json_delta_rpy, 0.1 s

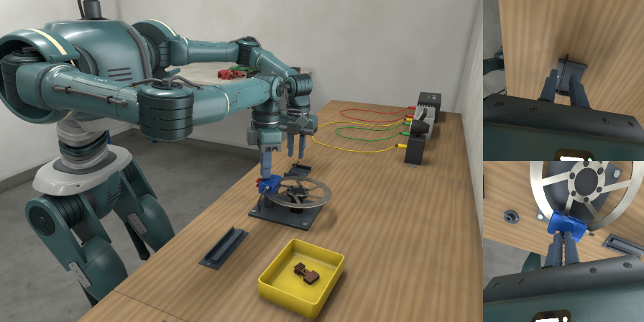R 452 22 94, 1 -1 -100, 46 -89 1, 6. L 484 262 57, 1 5 -100, 99 -14 0, 22. Base. Camera 658 -777 476, -29 87 -39, 95 32 0

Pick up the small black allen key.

{"right": {"rotation": {"roll": 0.0, "pitch": 0.0, "yaw": -11.5}, "grip": 0.00}, "left": {"position": {"x": 0.2, "y": -0.2, "z": -10.1}}}
